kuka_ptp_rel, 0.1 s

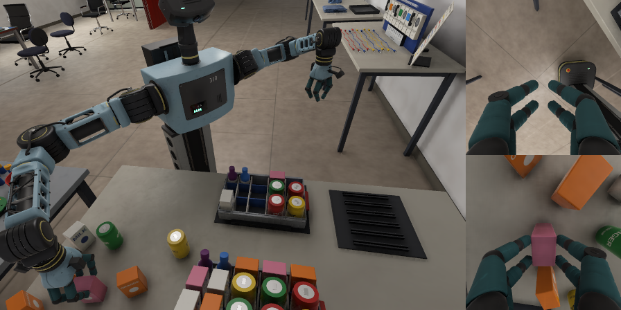R joints 110 99 -113 87 87 -87 -154, 354 -594 85, 0 0 -100, -81 59 0, 34, tips 19 -25 131, 19 26 132, -19 26 131, -19 -25 131. L joints 129 97 -105 123 -80 112 -67, 332 401 230, 0 0 -100, -10 -100 0, 14, tips 18 15 131, 19 -15 131, -19 -16 131, -19 15 131. Torso joints 673. Base. Camera 810 -420 703, -60 45 -66, 64 76 -6

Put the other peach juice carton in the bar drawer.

R: PTP_REL {A1 0.01, A2 0.04, A3 0.02, A4 0.06, A5 -0.03, A6 -0.03, A7 0.03}
R: GRIP(16.0)
R: SET_thumb({thumb_x 0.0, thumb_y 8.2, thumb_z -4.0})
R: SET_index({index_x 0.0, index_y -12.1, index_z -7.0})
R: SET_middle({middle_x 0.0, middle_y -12.1, middle_z -7.1})
R: SET_ring({ring_x 0.0, ring_y 12.4, ring_z -7.1})
